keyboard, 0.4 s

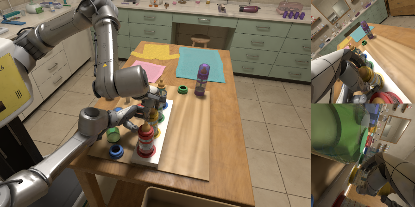R -10 568 536, 90 39 -20, 22 0 98, 47, tips 13 18 134, 25 81 135, 6 81 135, -11 81 131. L -5 492 532, 0 100 0, -32 0 -95, 50, tips 13 -17 134, 26 -84 136, 7 -84 135, -11 -43 72. Base. Camera 1499, 1 64 77, 100 -2 0

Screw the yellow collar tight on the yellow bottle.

R> x15 L> d1 e26 x17 thumb 0 -11 -2 index -1 5 -1 middle 0 5 -2 ring 0 0 -3
